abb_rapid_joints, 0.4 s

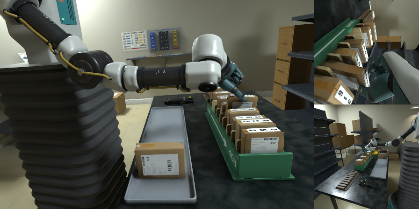R joints 40 0 51 -131 65 53, 652 -14 899, 67 13 -74, -18 98 1, 11, tips 15 29 124, 15 65 125, 7 44 64, -10 42 58, -21 41 52. Torso joints 381. Base. Camera 560 -662 1093, -26 91 -31, 97 25 -9
MoveAbsJ [40.3,-0.3,51.1,-130.5,65.0,53.3], vmax, fine, tool0;
g_MoveTo 10.6;
Set_thumb [14.9,29.1,124.2];
Set_index [15.1,64.8,125.0];
Set_middle [6.8,44.4,63.9];
Set_ring [-10.2,41.8,57.6];
Set_little [-21.4,41.5,52.0];
Set_torso [381.1];
Set_base [0.0,0.0,0.0];

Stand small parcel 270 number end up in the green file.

MoveAbsJ [35.5,-0.3,53.3,-127.3,60.9,47.4], vmax, fine, tool0;
g_MoveTo 8.0;
Set_thumb [14.9,29.6,124.2];
Set_index [15.2,64.9,125.0];
Set_middle [6.8,44.0,64.1];
Set_ring [-9.9,41.6,57.8];
Set_little [-21.0,41.5,51.9];
Set_base [0.0,-0.1,0.0];
